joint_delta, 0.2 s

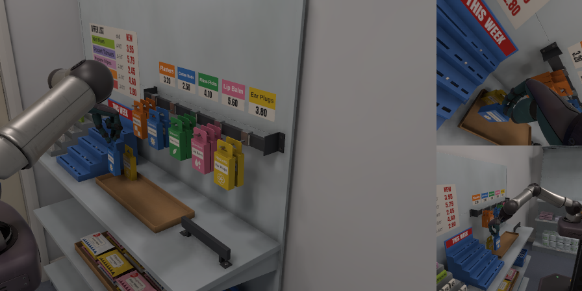R joints -22 68 67 67 -101 89 84, 529 423 158, 3 -25 -97, 100 -4 4, 0, tips 15 41 124, 24 54 125, 6 53 125, -10 40 60, -21 41 54. Torso joints 680. Base. Camera -1 -759 642, 60 71 -37, 77 -64 1

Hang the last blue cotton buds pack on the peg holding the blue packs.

R559439537564530518484500t501512496i499495498m499494497r500501498l500500499
